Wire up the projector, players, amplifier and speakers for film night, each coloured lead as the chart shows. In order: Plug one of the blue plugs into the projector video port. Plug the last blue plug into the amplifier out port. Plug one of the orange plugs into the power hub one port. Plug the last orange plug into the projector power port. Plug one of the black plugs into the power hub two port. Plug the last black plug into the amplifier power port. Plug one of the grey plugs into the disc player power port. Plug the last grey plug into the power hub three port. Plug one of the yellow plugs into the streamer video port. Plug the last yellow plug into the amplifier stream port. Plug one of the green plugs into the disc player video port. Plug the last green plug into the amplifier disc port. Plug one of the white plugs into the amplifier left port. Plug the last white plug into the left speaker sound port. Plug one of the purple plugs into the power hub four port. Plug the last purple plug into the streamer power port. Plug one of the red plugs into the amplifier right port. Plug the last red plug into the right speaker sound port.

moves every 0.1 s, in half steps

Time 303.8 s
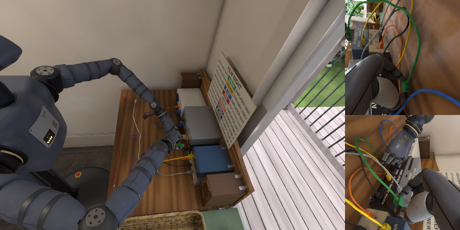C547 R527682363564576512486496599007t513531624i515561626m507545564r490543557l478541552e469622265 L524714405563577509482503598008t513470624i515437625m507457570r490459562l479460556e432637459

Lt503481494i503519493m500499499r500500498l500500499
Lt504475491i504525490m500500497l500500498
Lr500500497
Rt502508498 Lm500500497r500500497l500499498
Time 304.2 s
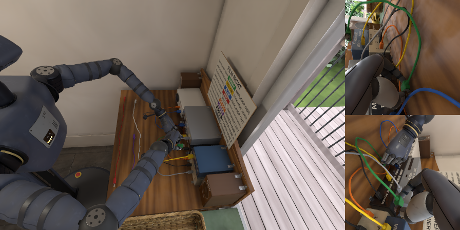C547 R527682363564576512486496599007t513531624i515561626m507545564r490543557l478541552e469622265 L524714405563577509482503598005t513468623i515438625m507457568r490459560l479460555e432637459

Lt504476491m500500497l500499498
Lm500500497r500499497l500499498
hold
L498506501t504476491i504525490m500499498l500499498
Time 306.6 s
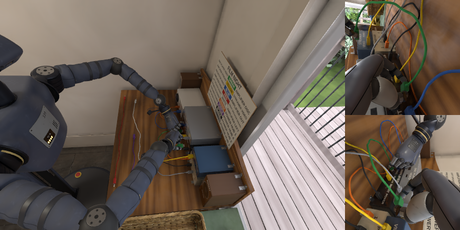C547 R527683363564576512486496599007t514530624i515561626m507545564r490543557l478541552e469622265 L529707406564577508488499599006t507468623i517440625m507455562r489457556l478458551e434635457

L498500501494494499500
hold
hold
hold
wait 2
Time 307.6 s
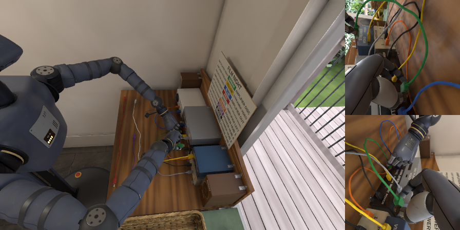C547 R527683363564576512486496599007t514530624i515561626m507545564r490543557l478541552e469622265 L527710406563577510479504598006t507468623i517440625m507455562r489457556l478458551e433635458

L487520500498488501500
L490520500498492501500
L494514499t503488497i501511497
L497512500t503489497i501510497
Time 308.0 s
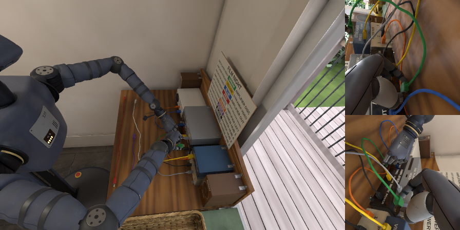C547 R527683363564576512486496599007t514530624i515561626m507545564r490543557l478541552e469622265 L525714406562578512474505596006t507468623i517440625m507455562r489457556l478458551e434633458

hold
Lt503488497i501511496
Lt503489497i500510496
Lt503487496i501513495
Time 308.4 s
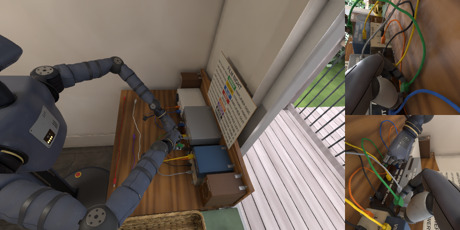C547 R527683363564576512486496599007t514530624i515561626m507545564r490543557l478541552e469622265 L525714406562578512474505596006t507469623i516440624m507455562r489457556l478458551e434634458

Lt502489497i501510497
Lt501496499i501504499
Lt501501500i501499500
Lt501502500i501498500
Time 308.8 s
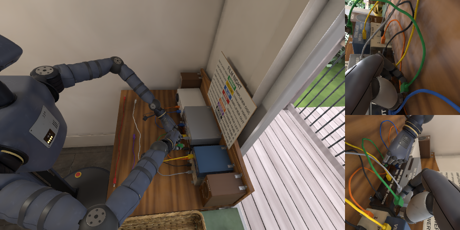C547 R527683363564576512486496599007t514530624i515561626m507545564r490543557l478541552e469622265 L525714406562578512474505596008t506470623i517440624m507455562r489457556l478458551e434634458

Lt501503500i500496500
Lt500503500i500495500
Lt504505501i499492501m500501505r500502504l501502503
Lt507504501i499492501m500501506r500501504l501503504
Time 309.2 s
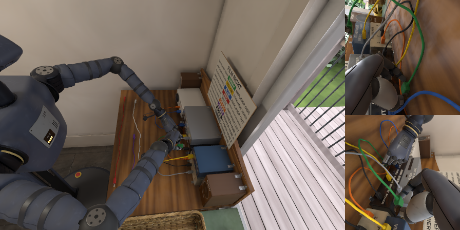C547 R527683363564576512486496599007t514530624i515561626m507545564r490543557l478541552e469622265 L525714406562578512474505596015t509474624i516434625m507455565r490458558l478459552e434634458

Lt506502501i498492502m499500506r500502507l500501504
L500500500t505500500i498494501m499500506r500500504l501502503
L500498500t505500500m500501505r500500504l501502503
L497496500i500501500m500501504r500500502l501501503
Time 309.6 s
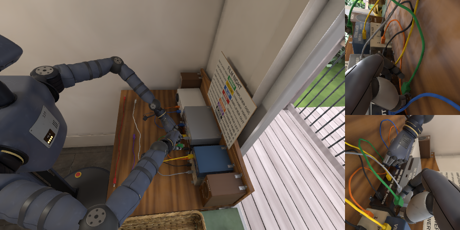C547 R527683363564576512486496599007t514530624i515561626m507545564r490543557l478541552e469622265 L525714406562578513474505597019t514475624i514427626m506456572r490459563l479462557e434633458

Lt505500500i501504499m500500502r500500502
L496496501m500500502r500500502
L494496499i500503500l500500501
Lr500501501l500500501
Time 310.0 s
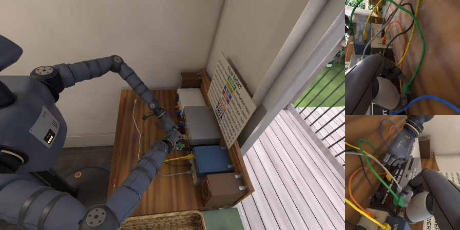C547 R527683363564576512486496599007t514530624i515561626m507545564r490543557l478541552e469622265 L524713406562578513474505597017t517475624i515430625m506457574r490459566l479461559e434632458

L500498500
Lt500500501
Lt499500501
Lt498500500
L504502502t498500500
L507504502503502500500
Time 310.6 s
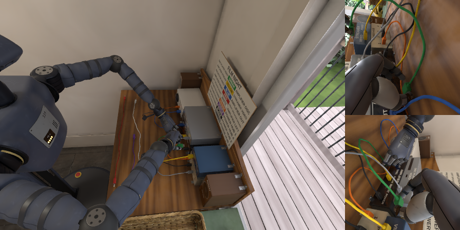C547 R527683363564576512486496599007t514530624i515561626m507545564r490543557l478541552e469622265 L525713406562578512474505596016t516475625i515431626m506457574r490460566l478461559e434632458

L507506502
L506506501
L503506500
L500508500
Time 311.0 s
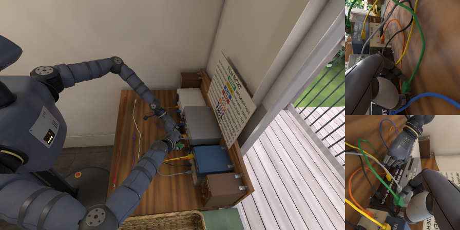C547 R527682363564576512486496599007t514530624i515561626m507545564r490543557l478541552e469622265 L526714406562578513475504597016t514475625i515431626m506457574r490460566l478461559e434634457

hold
Lt502501500
Lt503501500
Lt504501500
Lt503496500i500506500
Lt502495500
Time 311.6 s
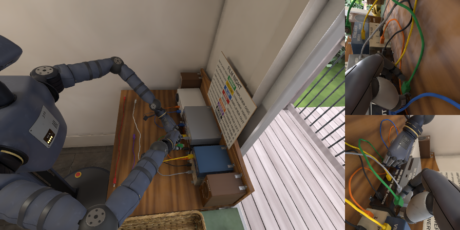C547 R527682363564576512486496599007t514530624i515561626m507545564r490543557l478541552e469622265 L526714406562577513475503597016t513475624i515432626m506457574r490460566l478461559e434634457

Li500507499
Lt502495500i501507500
Lt502495500i501507500
Lt502495500i501507500
